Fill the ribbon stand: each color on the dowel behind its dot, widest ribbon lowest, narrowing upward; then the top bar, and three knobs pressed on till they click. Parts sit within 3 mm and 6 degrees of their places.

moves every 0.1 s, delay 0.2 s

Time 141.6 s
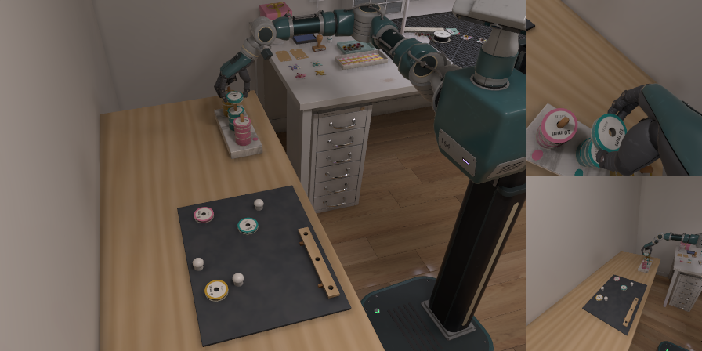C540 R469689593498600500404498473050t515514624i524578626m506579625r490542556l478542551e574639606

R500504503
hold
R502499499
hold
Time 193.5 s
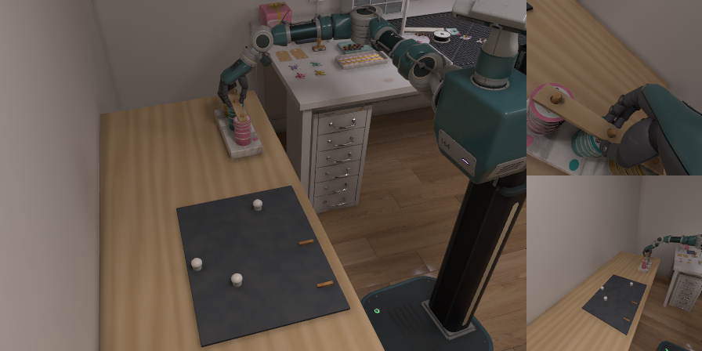C540 R468697595498600500404498471024t516527625i524565626m507566625r490543556l478542551e573641605

Rt500499500i500502500m500502500
Rt500499500i500503500m500503500
R501498499t500498500i500503500m500503500
R501492498t500493500i500507500m500507500r500499504l500499503
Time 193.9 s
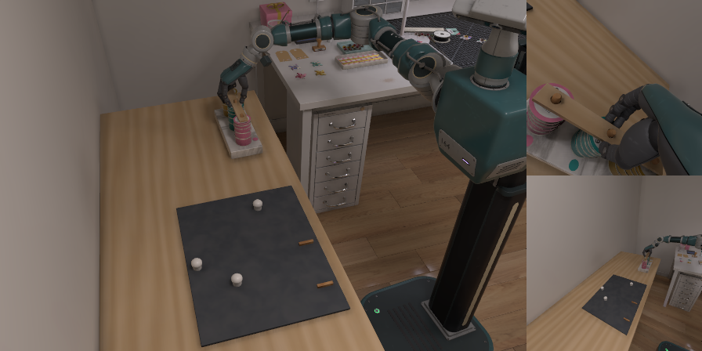C540 R468697595498600500404498471028t516525625i524568626m507568626r490543556l478542551e573641605

R502484495t500495500
R505480483r500498507l501498506
R508481468
R511487454500499500500r500501504l500500503
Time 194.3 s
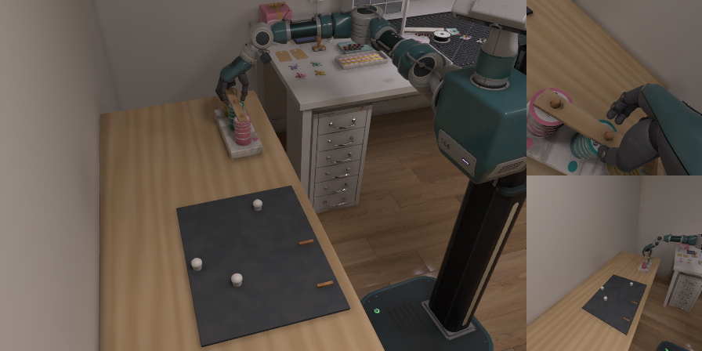C540 R469693593498600500404498471040t516520625i524574626m507574626r490541560l478540554e573640605

R512493447r500500502l500500502
R513501444r500500502
R513504444t499500500r500499502l501499502
R513508444i500499500l501500501
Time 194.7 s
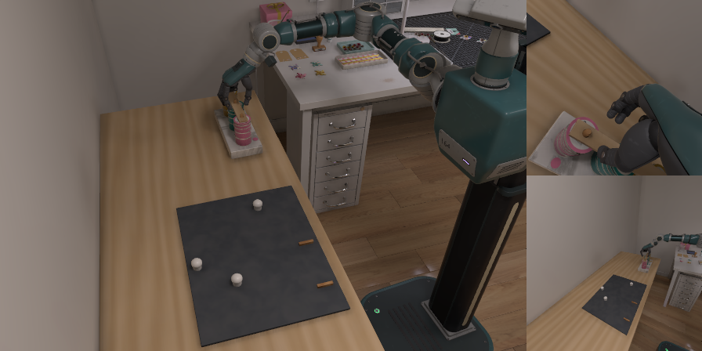C540 R473690570498600500405498470040t516519625i524575626m507575626r490541565l478539558e574639606

R513509445l501500501
R512511445
R512512445
R512514445
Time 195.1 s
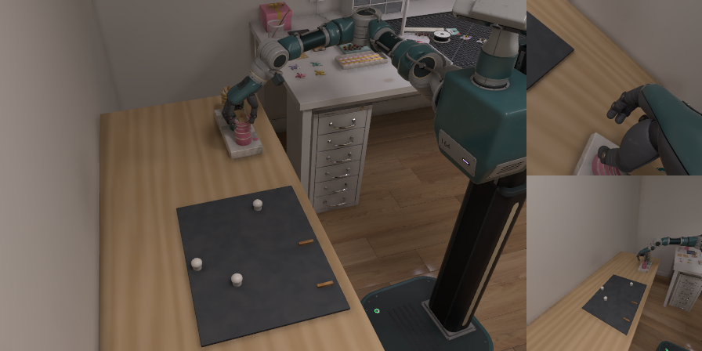C540 R477694551498600500405499470040t515519625i524574626m507575626r490541566l479539559e570643604

R513515446500499500500
R513516446e477522486
R513517446e475524482
R512518447e475528479
